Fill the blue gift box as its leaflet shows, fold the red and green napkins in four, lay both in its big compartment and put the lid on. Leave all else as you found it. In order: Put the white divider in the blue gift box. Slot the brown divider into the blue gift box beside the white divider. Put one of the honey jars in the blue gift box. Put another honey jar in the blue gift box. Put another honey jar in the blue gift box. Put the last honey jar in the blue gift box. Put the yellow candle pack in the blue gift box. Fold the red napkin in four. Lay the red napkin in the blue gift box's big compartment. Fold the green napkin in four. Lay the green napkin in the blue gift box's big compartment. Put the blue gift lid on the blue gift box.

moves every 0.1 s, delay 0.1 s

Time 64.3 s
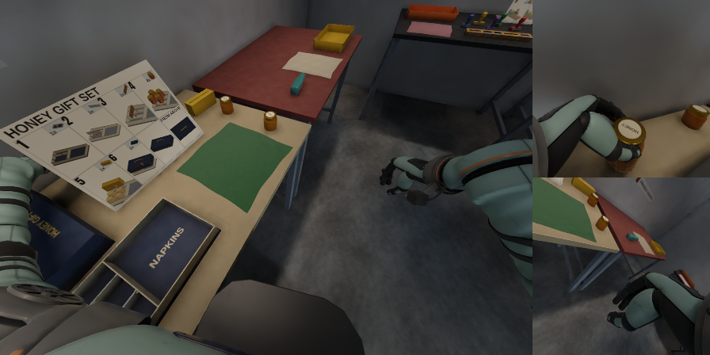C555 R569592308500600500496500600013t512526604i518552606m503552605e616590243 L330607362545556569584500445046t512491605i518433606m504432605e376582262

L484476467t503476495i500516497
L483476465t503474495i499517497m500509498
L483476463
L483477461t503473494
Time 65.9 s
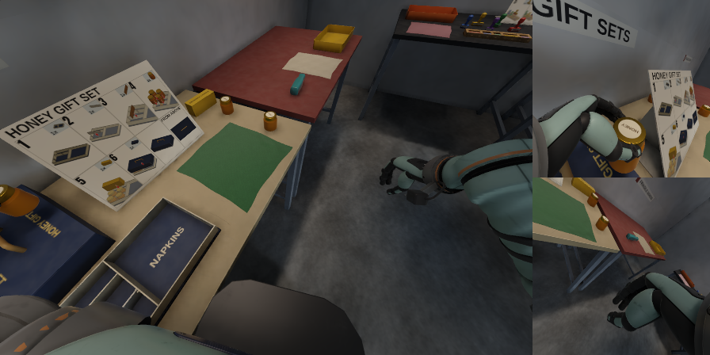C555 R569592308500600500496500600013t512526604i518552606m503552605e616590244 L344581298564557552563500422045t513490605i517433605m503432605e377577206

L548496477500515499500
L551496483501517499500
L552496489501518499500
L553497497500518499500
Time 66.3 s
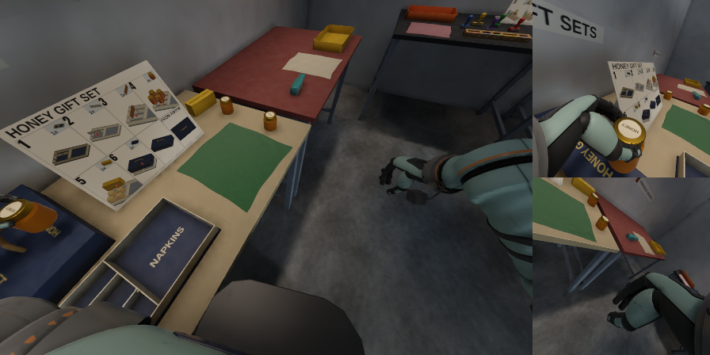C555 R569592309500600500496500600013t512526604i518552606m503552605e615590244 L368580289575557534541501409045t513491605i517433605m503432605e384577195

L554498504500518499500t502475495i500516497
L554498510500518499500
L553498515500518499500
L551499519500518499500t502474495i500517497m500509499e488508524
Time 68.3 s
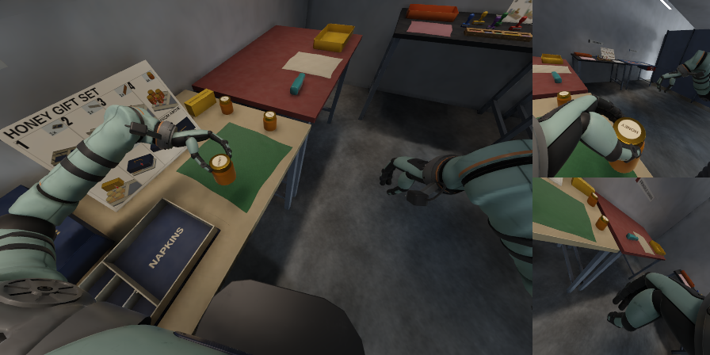C555 R569592308500600500496500600013t512526604i518552606m503552605e615589243 L467582322560556443432500427045t512490605i517433605m503432605e380578275

hold
L501497499
B500500502
B501499507
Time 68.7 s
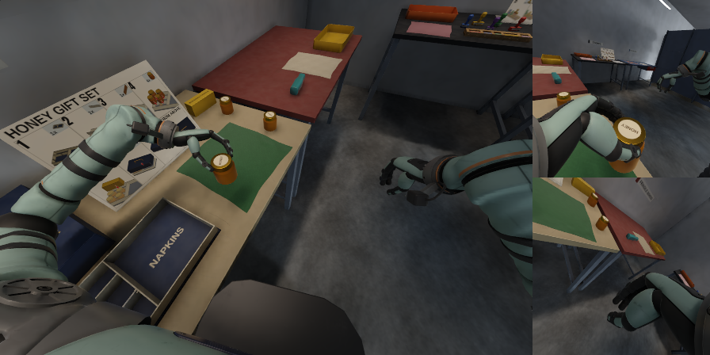C555 R569592308500600500496500600013t512526604i518552606m503552605e615590243 L468582323560557444432500427045t512490605i517433605m503432605e381579276

B501497515
B502496523
B502495530
L500498499 B503494538
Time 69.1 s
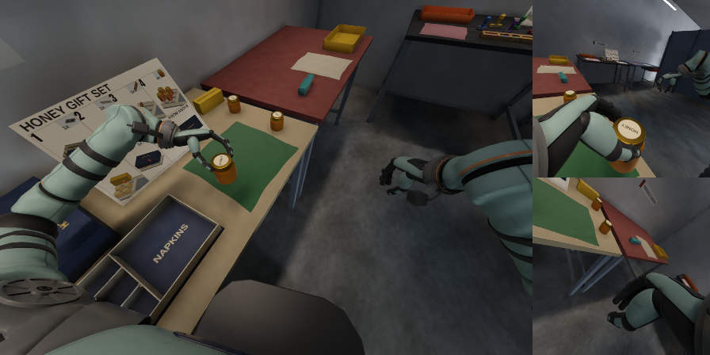C555 R569592308500600500496500600013t512526604i518552606m503552605e615590242 L468582323560557444432500427045t512490605i517433605m503432605e381579277

B504492545
B504491551
B504491557
B505490562
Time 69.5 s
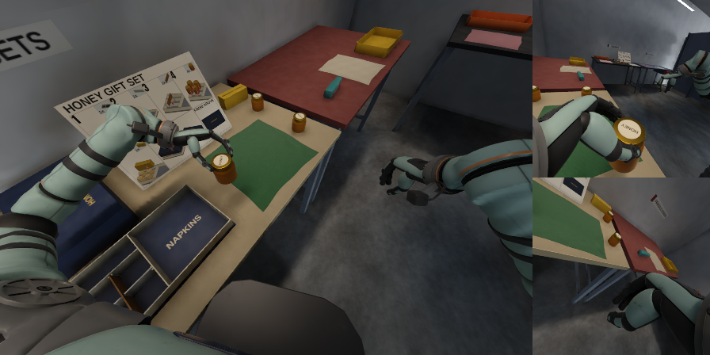C555 R569592308500600500496500600013t512526604i518552606m503552605e615590240 L468582323560557444432500427045t512490605i517433605m503432605e381578278

B506489567
B506488572
B506487576
B507487578
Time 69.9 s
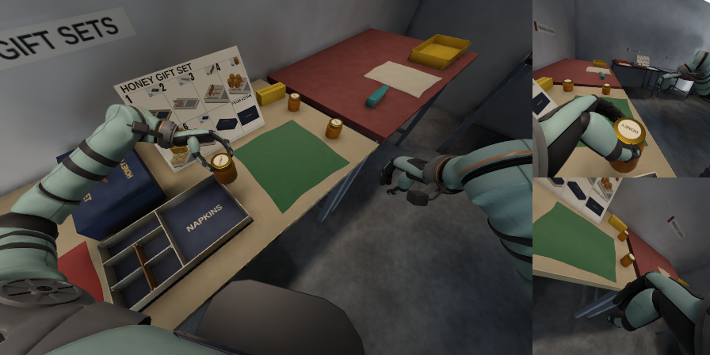C555 R569592308500600500496500600013t512526604i518552606m503552605e615590243 L468582323560557444432500427045t512490605i517433605m503432605e380579276

B507487580
B507487581
B507487582
B507486581
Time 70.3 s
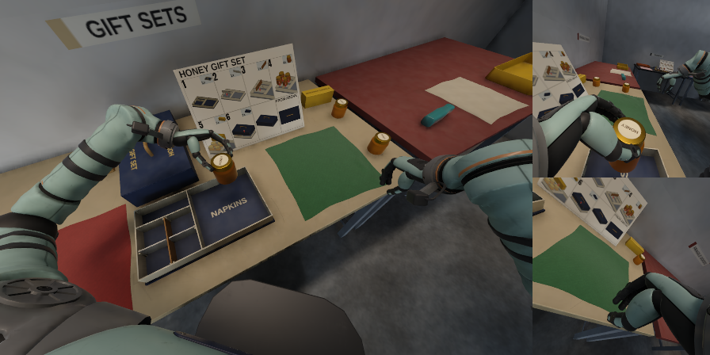C555 R569592308500600500496500600013t512526604i518552606m503552605e615590239 L468582323560557444432500427045t512490605i517433605m503432605e382579279

B507486581
Lt504475495 B507487579
B506488576
B506488573
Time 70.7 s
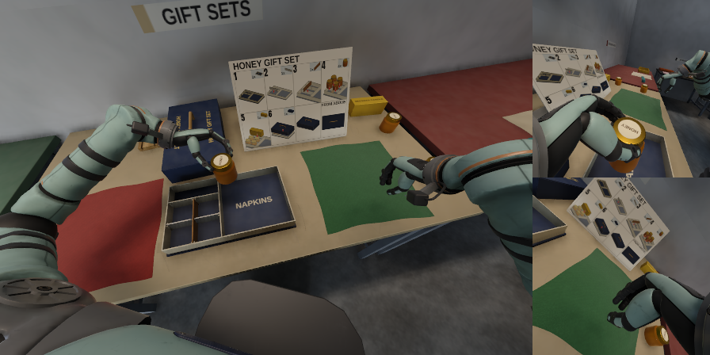C555 R569592308500600500496500600013t512526604i518552606m503552605e615590240 L468582323560557444432500427045t512490605i517433605m503432605e381579279

B506489569
B506489564
B505490560
B504491554
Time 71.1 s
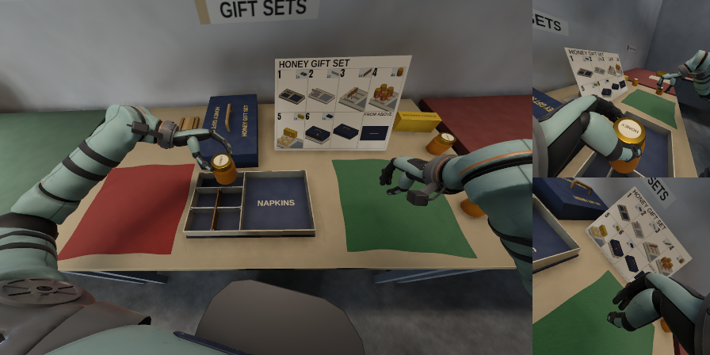C555 R569592308500600500496500600013t512526604i518552606m503552605e615590243 L468582323560557444432500427045t513490605i517433605m503433605e380579276

Lt502476495 B503492547
B503493540
B503495533
B502496526
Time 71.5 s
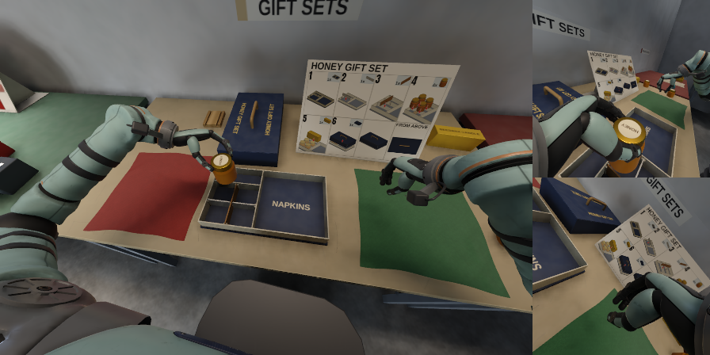C555 R569592308500600500496500600013t512526604i518552606m503552605e615590242 L468582323560557444432500427045t513490604i517433605m503433605e381579277

B501497518
B501498510
Lt501477496i501515498
hold
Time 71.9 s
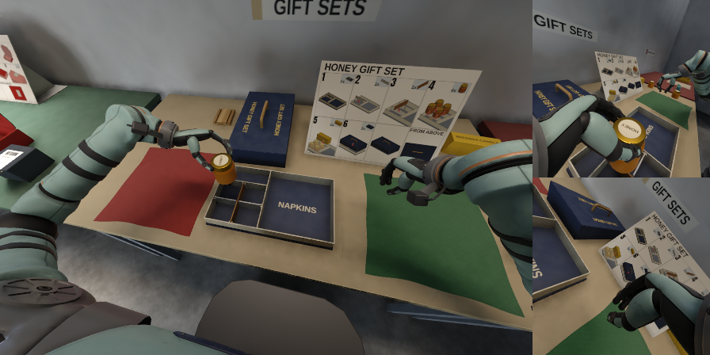C555 R569592308500600500496500600013t512526604i518552606m503552605e615590243 L468582323560557444432500427045t513490604i517433605m503433605e380579276

hold
L497509500
L495521502501500500500
L494528503502500500500
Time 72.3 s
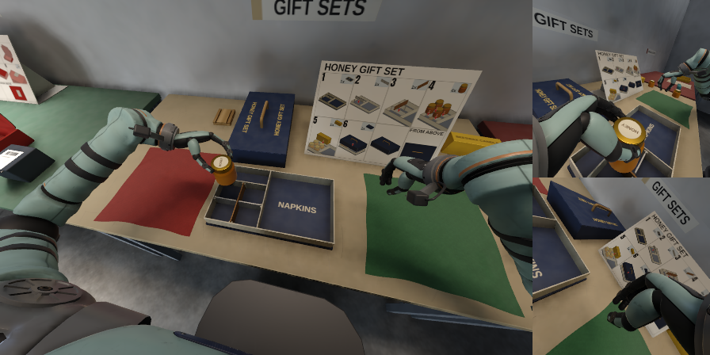C555 R569592308500600500496500600013t512526604i518552606m503552605e615590243 L467585323560557444432500427045t512490604i518433606m503432605e380579275

L494531503
L496532501
L498530500
L499527500
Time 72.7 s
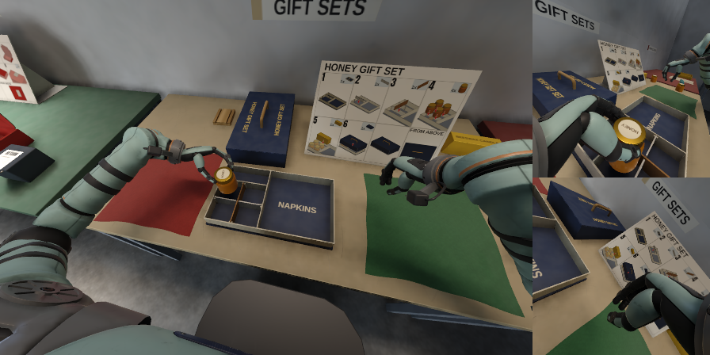C555 R569592308500600500496500600013t512526604i518552606m503552605e615590243 L465599325561557445432501427045t512490604i518433606m503432605e383587272

L500524499501500501500
L500518499
L500510499
L500504499
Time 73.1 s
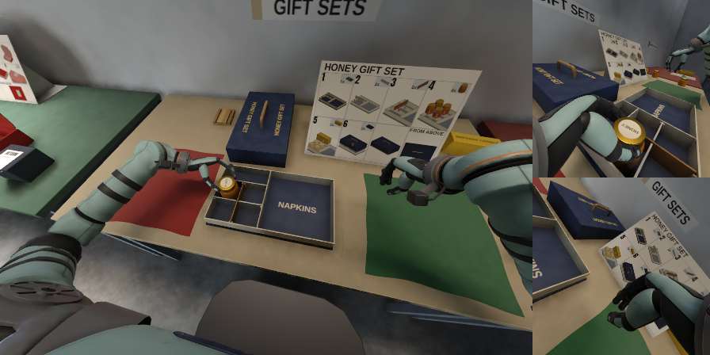C555 R569592308500600500496500600013t512526604i518552606m503552605e615590243 L465610325560558445432501427045t512490604i518433606m503432605e385592269

Lt503478496m500508498
hold
Lt502477496i499515497
R502498498t500498500i500503499m500503500 L501499498t502482498i499512498m500506499
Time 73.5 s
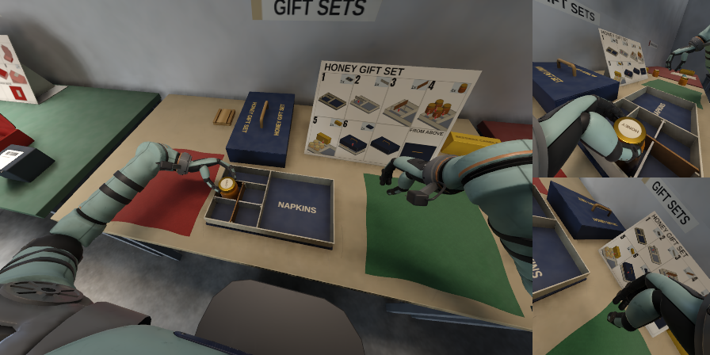C555 R569592308500600500496500600013t512526604i518552606m503552605e615590243 L465610325560558445432501427045t513490604i518433606m504432605e385593269

R512498494t500492500i500509499m500509500 L501498498t500494500i500504500m500502500
R524498490t500487500i500514500m500513500 Lt500501500i501499500m500499500
R536498486t500483500i500517500m500516500e508505469 L500497499t500501500i501499500m500498500
R545498482t500482500i500518500m500518500e506507464 L500496499t500501500i500498500m500498500
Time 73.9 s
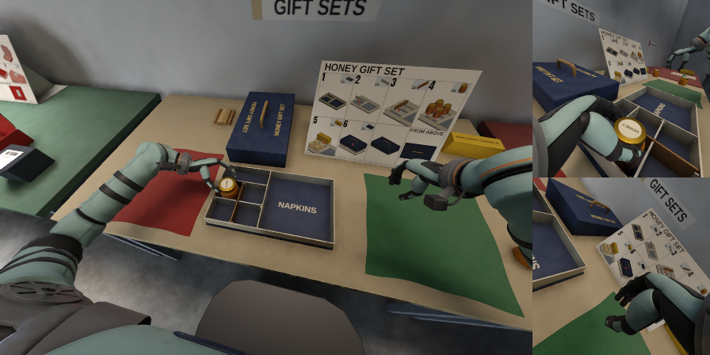C555 R576592305500600500496500600032t512517604i518562605m503562605e618590238 L465610325560558445432501427048t513492605i518432606m504432605e385593269

R549499480t500481500i499517500m500518500e505506462 L501492499t500502500i500498500m500497500
R549499481t500485500i499513500m500514500e503505465 L501488499t500505500i500494500m500494500
R549498481i500508500e500504470 L500485499t500507500i500492500m500493500
R549498481e499504474 L499483499t500505500
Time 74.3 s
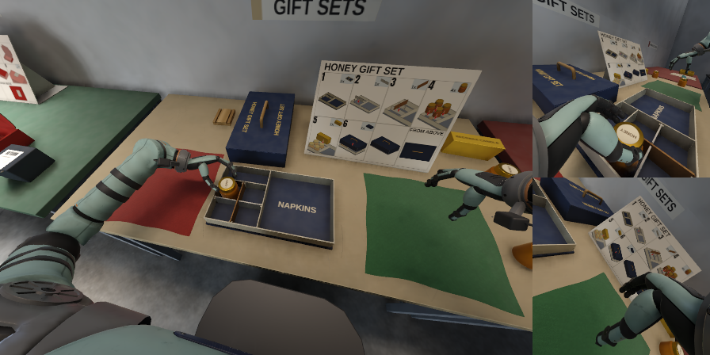C555 R597592298499600500495500600073t512496605i517582605m503582606e619592222 L465607325560558445432501427056t513495605i518427606m504427605e385591270

R549498481i500501500e499503478 L499484499t500502500
R550498481e499501482 L500488499i499499500
R549498481e499500486
R549499481e500499490 L500497499
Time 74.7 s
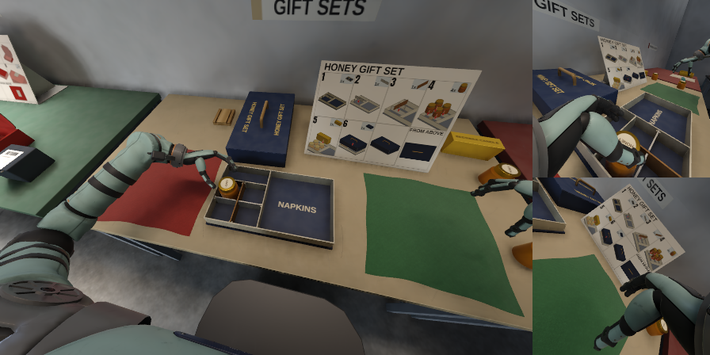C555 R619591290499600501495499600077t512494605i518584605m503584605e619594211 L465601325560558445432501427064t513499605i518422606m504423605e383588271

R549499481e501497493
R549498481e503495496
R549498481e504494500
R548500481e505494503
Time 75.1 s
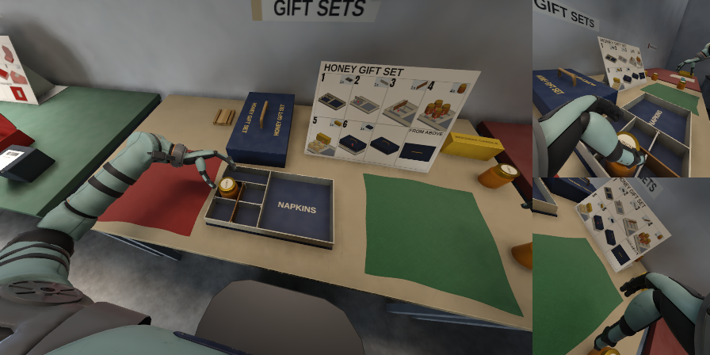C555 R640591282499600500495499600077t512494605i518584605m503584605e619593207 L465601325560558445432501427064t513499605i518422606m504423605e383588271

R542507483500499499500e502498505
R534516487e498504507
R519521492e494510507
R506521497e491513506
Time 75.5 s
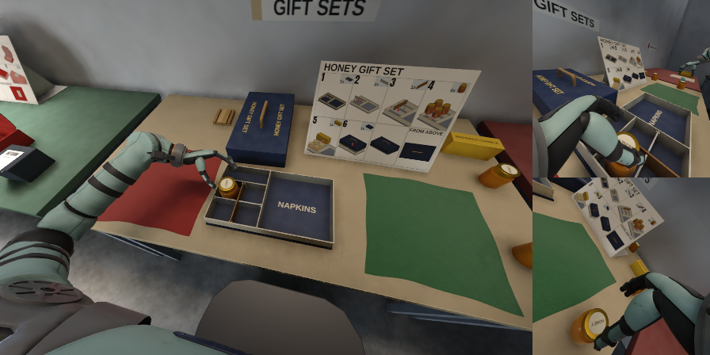C555 R658597275499600501494499600077t512494605i518584605m503584605e619593209 L465601325560558445432501427064t513499605i518422606m504423605e383588271

R500512500
R499503500
hold
hold
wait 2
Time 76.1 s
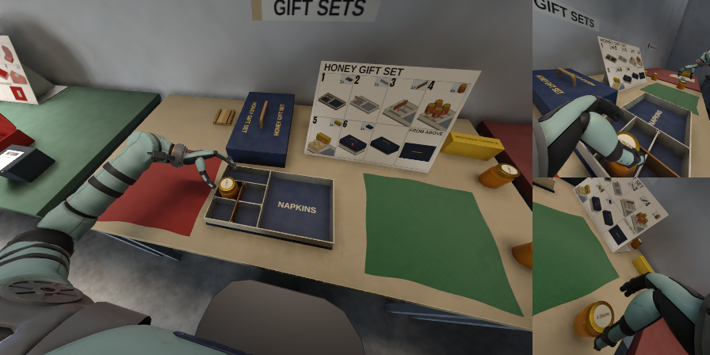C555 R658601275500600500495500600077t512494605i518584605m503584605e617596210 L465601325560558445432501427064t513499605i518422606m504423605e383588271

R499498500 L498500500
hold
hold
hold
R499509498t500505500i500495500m500495500
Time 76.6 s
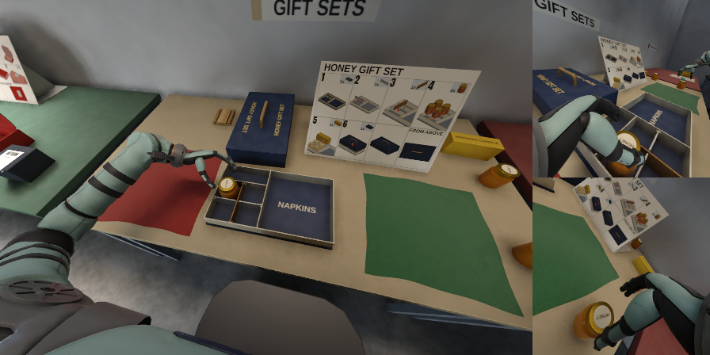C555 R658601275500600500495500600077t512494605i518584605m503584605e617595210 L464602325560558445432501427064t513499605i518422606m504423605e383588271

R499519498499501500500t500511500i500489500m500489500
R500522498t500511500i500489500m500488500
R500519499500500500500t500509500i500490500m500488500
R499510499t500510500i500490500m500495500e493508505
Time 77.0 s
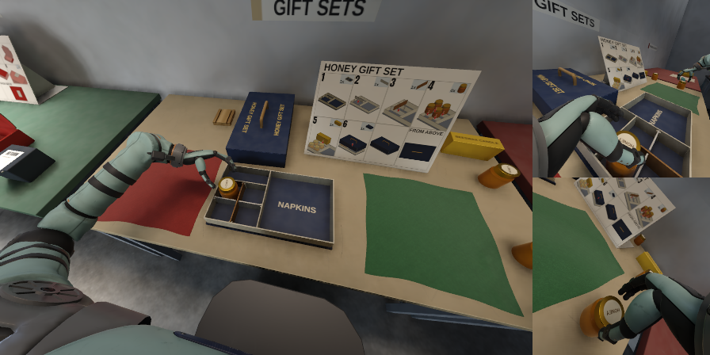C555 R658609275500600500495500600056t513505605i517573606m503573605e614599210 L464602325560558445432501427064t513499605i518422606m504423605e383588271

R499502499t500503500i500496500m500495500
Rt500497500i500496500m500496500
Rt501507499i500494499m500496499
Rt502520497i500487498m500494498
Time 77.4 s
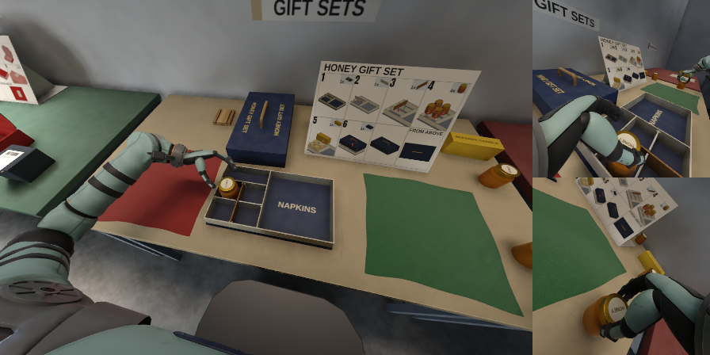C555 R658611275500600500495500600048t512507605i518567606m503567605e613601211 L464602325560558445432501427064t513499605i518422606m504423605e383588271

Rt502530494i500483497m500492498
hold
Rt502530493i499480496m500489498
Rt502529494
Rt502527494i499481496m501490498
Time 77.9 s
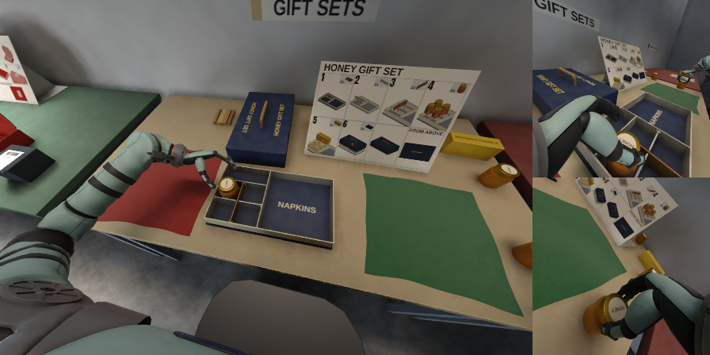C555 R658611275500600500495500600044t512510605i518567605m503566605e613601211 L464602325560558445432501427064t513499605i518422606m504423605e383588271

Rt502524496i499484497m501491498
Rt502521497i500486498m501493499
Rt501518497i500488498m500494499
Rt501516498i500489498
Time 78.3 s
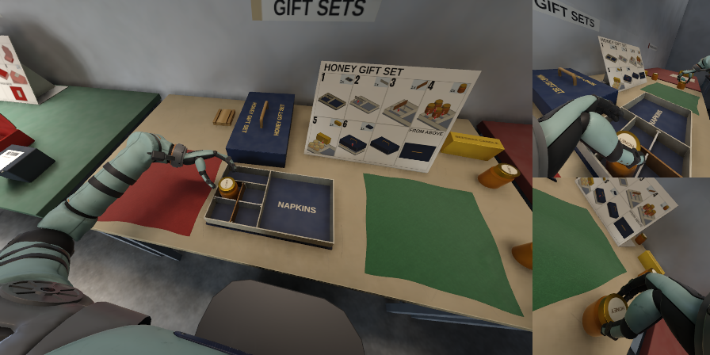C555 R658611275500600500495500600045t513509605i518566605m504566605e613601211 L464602325560558445432501427064t513499605i518422606m504423605e383588271

Rt501515498i499490498m500494499
Rt501516498
R499496500t501520497i499488498
R499486500t501521497i500487498m500493499 L498498500501499501500
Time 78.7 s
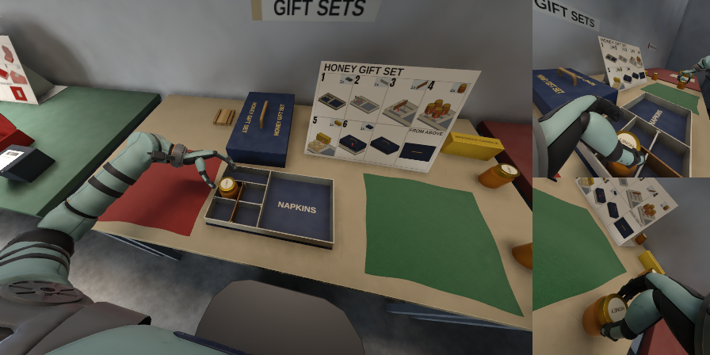C555 R658611275500600500495500600045t513508604i518566605m503566605e613601211 L464602325560558445432501427064t513499605i518422606m504423605e383588271

R499472499t502522497i500486498 L496496500503499504500
R498457499m500493498 L494495500504498506500
R494449500e520472496 L493494500505497507500
R479456505500498500500t501520497i499487498e514479497 L492494501506497509500e494490500
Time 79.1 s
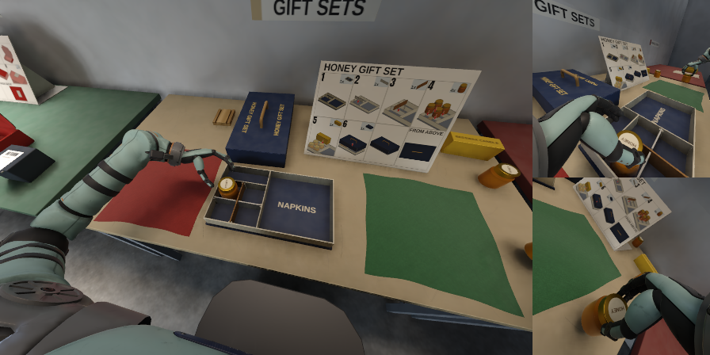C555 R657601275500600500495500600045t513509605i518566605m503566606e618595209 L463601325558563449433500425064t513499605i518422606m504423605e381586271

R464470511500496500500 L492494501507497510500
R455484515500496501500 L492494501507497510500
R450493516501496501500e498503500 L491493501507497509500
R448498516501495501500e496507505 L491493501507497509500
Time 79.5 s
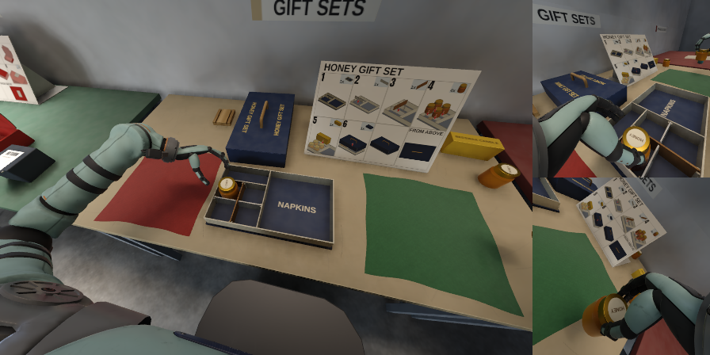C555 R642587280500600499490501600045t513509605i518566605m503566605e622589207 L459599327549577459438498422064t513499605i518422606m504423605e377579270

R448498516500495501500e498505507 L492493501507497510500
R448498517500495501500e500502510 L492493501507497510500
R448498517501495501500e501501513 L492494501507497509500
R448498516501495501500e501500516 L492494501506497509500
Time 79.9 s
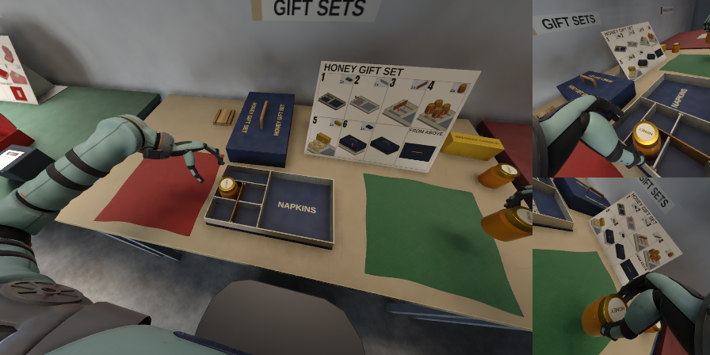C555 R619587288500600499483501599045t513509605i518566605m503566605e621590211 L455597328538588470442498419064t513499605i517422606m504423605e374572270

R448498516501495501500e501498521 L493493501506497510500
R448497516501495500500e501497525 L493493501507497510500
R447497516501495501500e500497529 L492494501507497509500
R447497516500495501500e499496533 L492494501507497509500
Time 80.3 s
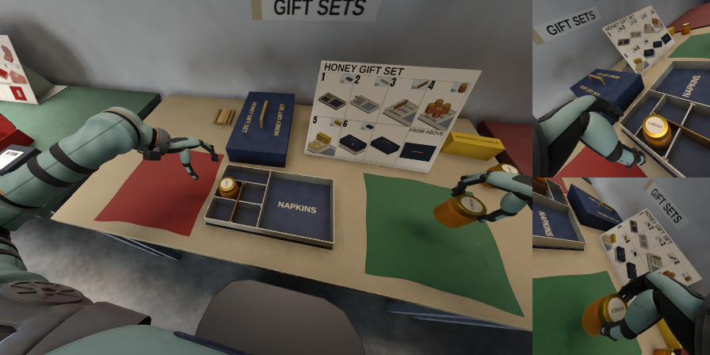C555 R599587294501600499477501597045t513509605i518566605m503566605e622589218 L452595329527594479445497416064t513499605i517422606m504423605e373567270

R447498515500495501500e496496537 L492494501507497510500
R448498514501495501500e493497539 L493494501507497510500
R447497514501495501500e490498542 L493495500506497509500
R447497513501495501500t500521497e486497544 L493495500506497509500
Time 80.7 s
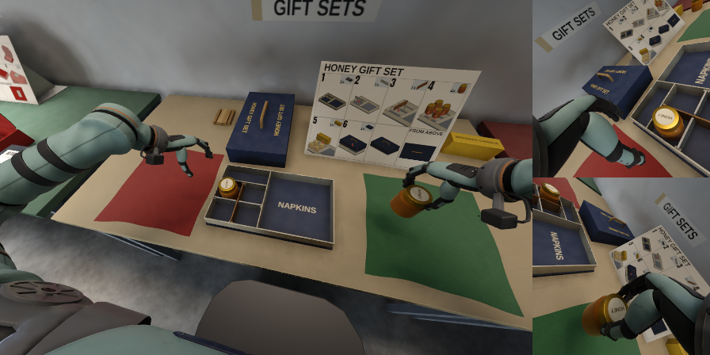C555 R577588301500600499470501596045t513509605i518566605m503566605e621586233 L449593330514599491450499414064t513499605i517422606m504423605e372561271

R446497512501495501500e481498545 L494495500506498508500
R446497511501495501500e477498545 L496496500504498506500
R446496510501495500500e472498544 L497496500503499504500
R446497510501495501500e468499542 L498497499
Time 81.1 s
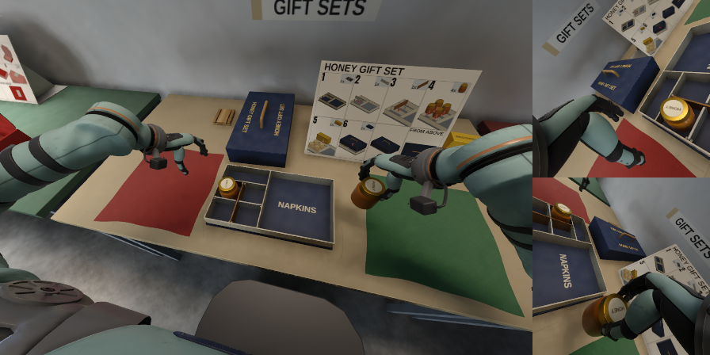C555 R554587306500600499464501593045t512509604i518566605m503566605e614584252 L446592331502600499453500412064t513499605i517422606m504423605e372557271

R445497510501495501500e465499540
R445497509501495501500e461499538 L500499498500500500500
R446496509501495501500e459498533
R446497509500495501500e456498529
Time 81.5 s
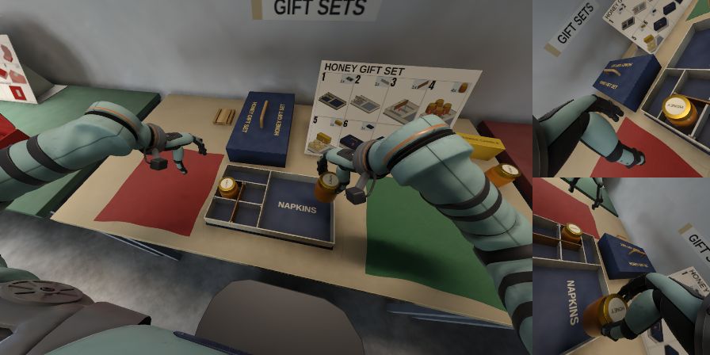C555 R530587311500600499458501591045t512509604i518566605m503566605e599583269 L445591331500600500453500412064t513499605i517422606m504423605e372556271

R446497509501495500500e454498525
R446497508501495500500e454498521
R446497508501495501500e453498518
R447497508501495501500e455495515
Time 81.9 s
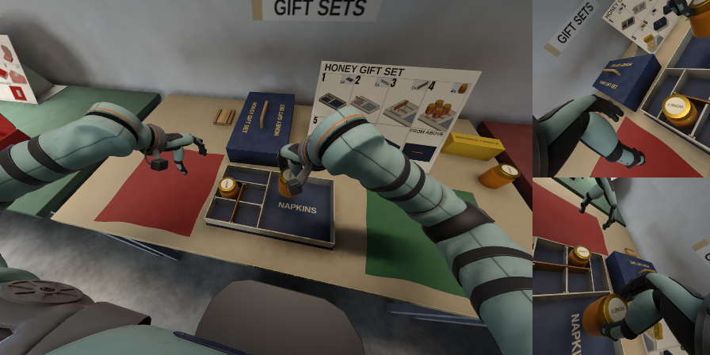C555 R507588315501600499451501587045t512509604i518566605m503566605e580581281 L446592331500600500453500412064t513499605i517422606m504423605e372556271

R449498508501495501500e464485515
R462502505e478482511
R477507502501498501500e490488506
R489504500e496495502
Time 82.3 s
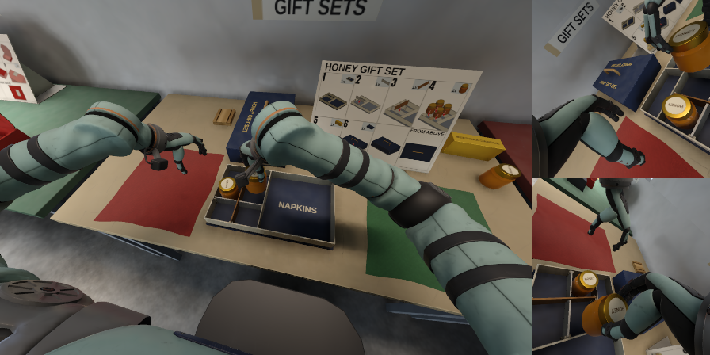C555 R487588319501600499447501585045t512509604i518566605m503566605e566576287 L446592331500600500453500412064t513499605i517422606m504423605e372556271

Re498499501
R500498499
hold
hold
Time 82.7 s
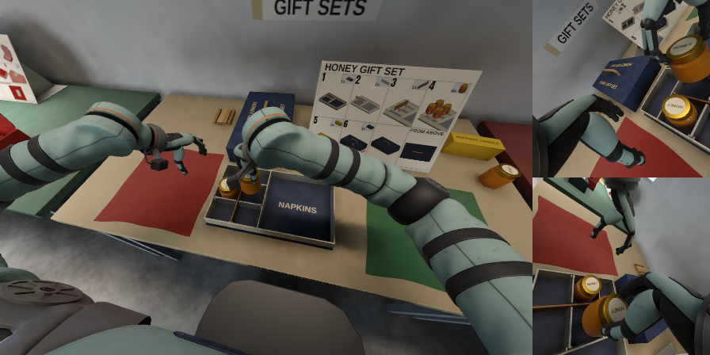C555 R484590319500600499446501584045t512509604i518566605m503566605e565574288 L446592331500600500453500412064t513499605i517422606m504423605e372556271

hold
hold
R502497498 L501498498
L502498498
hold
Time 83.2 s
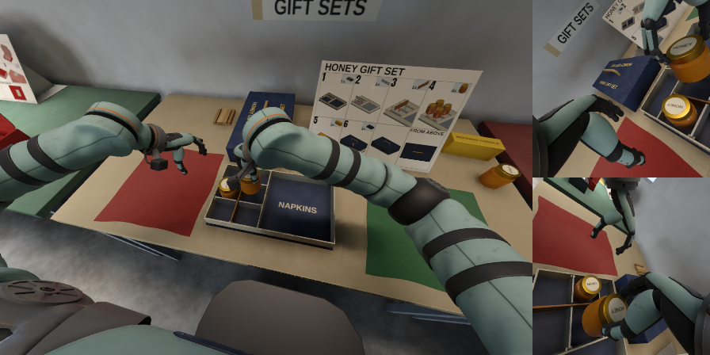C555 R484590319500600500446500584045t512509604i518566605m503566605e565574288 L446592331500600500453500412064t513499605i517422606m504423605e372556271

hold
hold
R501507499501500500500
R501518499
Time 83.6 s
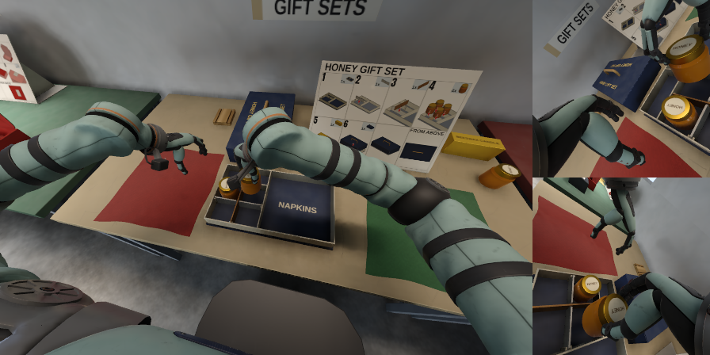C555 R484591319500600500446500584045t512509604i518566605m503566605e565574288 L446592331500600500453500412064t513499605i517422606m504423605e372556271

R500524499501500500500
R500526499
R501525499
R501521499
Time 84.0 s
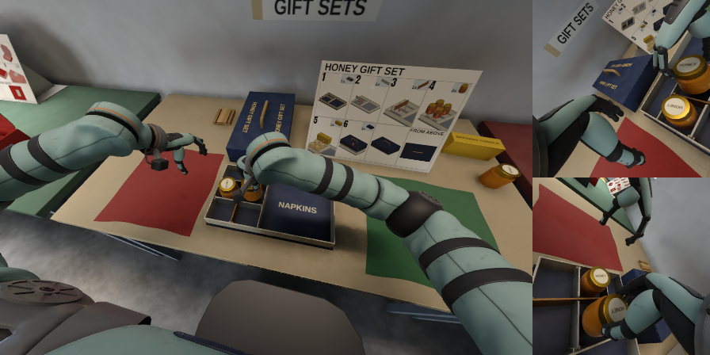C555 R484602319500600501446500584045t512509604i518566605m503566605e566581284 L446592331500600500453500412064t513499605i517422606m504423605e372556271

R501515499
R501509498
R501504498
hold
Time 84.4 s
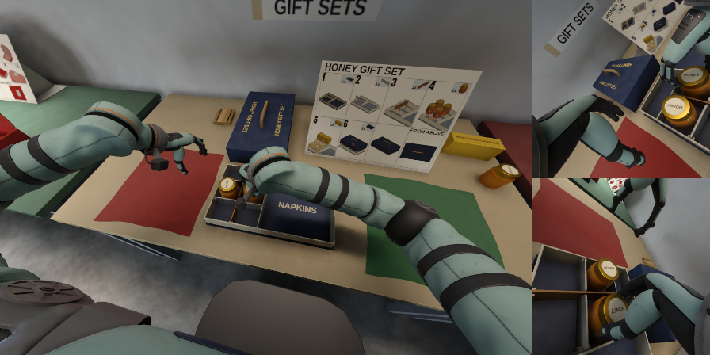C555 R484609319500600501446499584045t512509604i518566605m503566605e567586282 L446592331500600500453500412064t513499605i517422606m504423605e372556271

hold
Rt501511499i500493499m501496499
R501498499t501500500i500500501m500499500
Rt500499500i500501500m500501500
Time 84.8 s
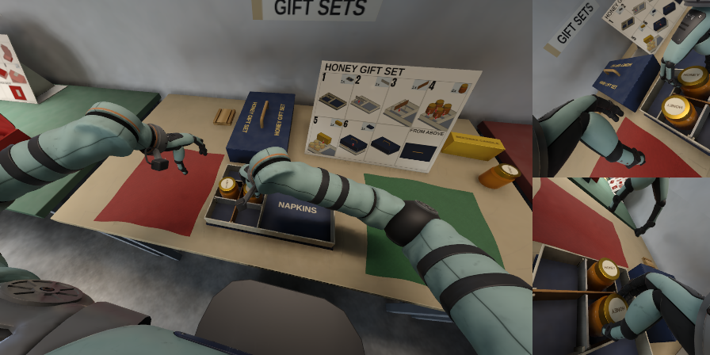C555 R484609319500600501446499584045t511509604i518567605m503567605e567586282 L446592331500600500453500412064t513499605i517422606m504423605e372556271

R501495499t500499500i500502500m500502500
R502485499t500499500m500503500
R507476499t500498500i500503500m500503500
R525480500501503500500t500493500i500509500m500509500
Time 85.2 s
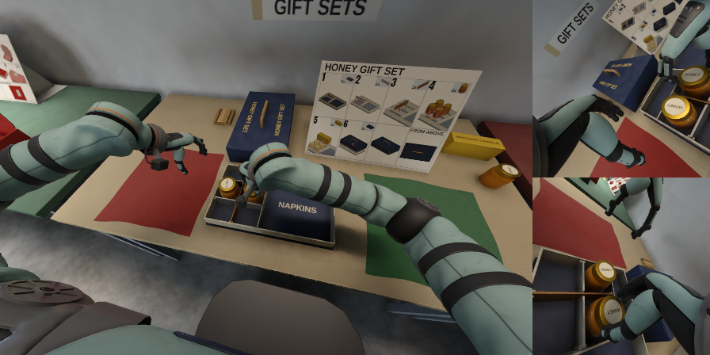C555 R485605320500600501446499584050t512506604i518569606m503569605e567584283 L446592331500600500453500412064t513499605i517422606m504423605e372556271

R543488501502505500500t501488500i500514500m500513500
R551494502502506500500t501486499i500514500m500517500
R553498502501506500500t501491499
R554499503501506500500i500505499
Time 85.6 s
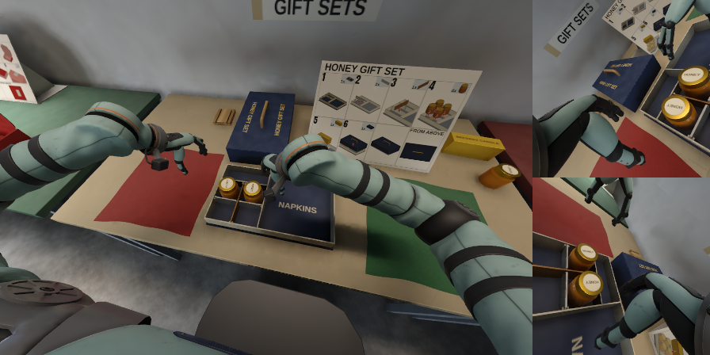C555 R503601321500600503452497588078t512493604i518584606m503584606e579583280 L446592331500600500453500412064t513499605i517422606m504423605e372556271

R553499503502506500500e539504477
R553500502502507500500e536503474
R553500502501507500500e535500473
R553499502501506500500e534498472
